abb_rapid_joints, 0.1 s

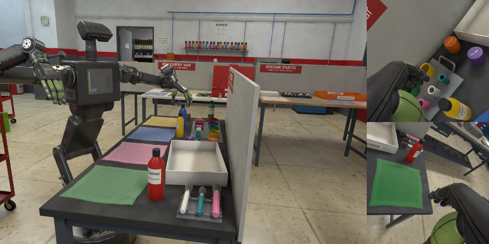R joints 66 95 -38 125 -91 81 -148, 369 -387 303, 0 0 -100, 100 0 0, 96, tips 15 -12 123, 21 106 124, 4 106 125, -13 107 122, -28 104 102. L joints 52 68 -37 127 55 -93 59, 442 314 204, 1 0 -100, -97 -24 -1, 82, tips 15 2 124, 21 -94 125, 4 -96 125, -12 -96 122, -28 -96 107. Torso joints 443. Base. Camera 1360 -832 481, -59 76 -25, 78 62 4
T_ROB_R: MoveAbsJ [66.4,95.3,-37.6,124.6,-90.8,80.7,-148.3], vmax, fine, tool0;
T_ROB_R: g_MoveTo 96.0;
T_ROB_R: Set_thumb [15.0,-12.0,123.1];
T_ROB_R: Set_index [21.1,105.6,124.2];
T_ROB_R: Set_middle [4.0,106.3,125.3];
T_ROB_R: Set_ring [-12.5,106.7,121.6];
T_ROB_R: Set_little [-28.1,104.4,102.2];
T_ROB_L: MoveAbsJ [51.8,68.1,-37.5,127.2,54.9,-93.0,59.2], vmax, fine, tool0;
T_ROB_L: g_MoveTo 81.7;
T_ROB_L: Set_thumb [15.2,2.1,124.2];
T_ROB_L: Set_index [21.0,-93.6,125.4];
T_ROB_L: Set_middle [4.1,-95.6,125.3];
T_ROB_L: Set_ring [-12.5,-96.0,121.6];
T_ROB_L: Set_little [-28.0,-96.2,106.5];
Set_torso [443.1];
Set_base [0.0,0.0,0.0];

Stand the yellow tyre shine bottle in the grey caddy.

T_ROB_L: MoveAbsJ [50.3,68.3,-38.1,127.3,53.5,-91.6,59.7], vmax, fine, tool0;
T_ROB_L: g_MoveTo 60.0;
T_ROB_L: Set_thumb [15.2,-11.0,124.3];
T_ROB_L: Set_index [21.0,-81.8,125.5];
T_ROB_L: Set_middle [4.1,-83.8,125.3];
T_ROB_L: Set_ring [-12.5,-84.2,121.6];
T_ROB_L: Set_little [-27.5,-85.5,109.4];
Set_base [0.0,0.1,0.0];
